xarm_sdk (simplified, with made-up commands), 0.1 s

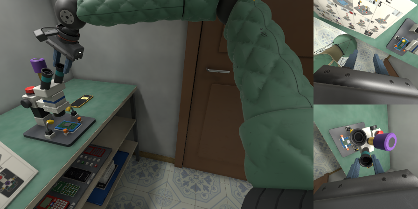R 811 -74 1116, 41 34 -85, 66 54 53, 35. L 571 143 1134, 0 0 -100, 81 -58 0, 46. Base. Camera 131 -52 1292, 70 -49 -52, -57 -82 0
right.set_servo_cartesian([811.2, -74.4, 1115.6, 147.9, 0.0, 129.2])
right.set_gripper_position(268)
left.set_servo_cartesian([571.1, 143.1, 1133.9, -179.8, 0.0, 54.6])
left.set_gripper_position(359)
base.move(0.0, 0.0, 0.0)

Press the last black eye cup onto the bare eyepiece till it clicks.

right.set_servo_cartesian([811.7, -73.7, 1110.4, 148.3, -0.1, 129.3])
right.set_gripper_position(190)
left.set_servo_cartesian([572.4, 143.8, 1133.4, -179.9, 0.1, 54.6])
